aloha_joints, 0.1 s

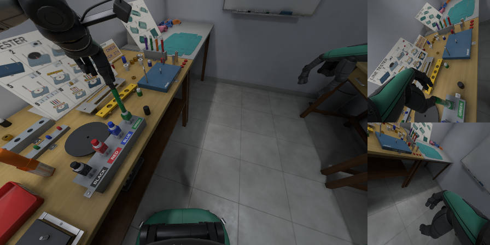R joints 98 93 -71 108 93 -68 4, 490 -423 200, 0 0 -100, 98 20 0, 47, tips 15 16 125, 24 77 125, 6 78 125, -9 41 66, -21 39 60. L joints 107 58 -78 121 65 -101 82, 505 211 212, 0 -1 -100, -90 -44 1, 24, tips 16 -29 123, 24 -68 125, 6 -67 125, -10 -40 66, -22 -39 59. Torso joints 188. Base. Camera 166 -3 428, 63 -2 -78, -3 -100 0
[1.875, 1.018, -1.359, 2.108, 1.129, -1.754, 1.439, 0.25, 0.016, -0.029, 0.123, 0.024, -0.068, 0.125, 0.006, -0.067, 0.125, -0.010, -0.040, 0.066, -0.022, -0.039, 0.059, 1.702, 1.620, -1.237, 1.877, 1.616, -1.185, 0.070, 0.49, 0.015, 0.016, 0.125, 0.024, 0.077, 0.125, 0.006, 0.078, 0.125, -0.009, 0.041, 0.066, -0.021, 0.039, 0.060, 0.188, 0.000, 0.000, 0.000]

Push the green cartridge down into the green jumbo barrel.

[1.854, 1.026, -1.377, 2.121, 1.103, -1.738, 1.450, 0.28, 0.015, -0.025, 0.124, 0.024, -0.067, 0.125, 0.006, -0.068, 0.125, -0.010, -0.040, 0.066, -0.021, -0.039, 0.059, 1.703, 1.616, -1.235, 1.875, 1.614, -1.189, 0.072, 0.49, 0.015, 0.015, 0.125, 0.024, 0.077, 0.125, 0.006, 0.077, 0.125, -0.009, 0.041, 0.067, -0.021, 0.039, 0.060, 0.188, 0.000, 0.000, 0.000]
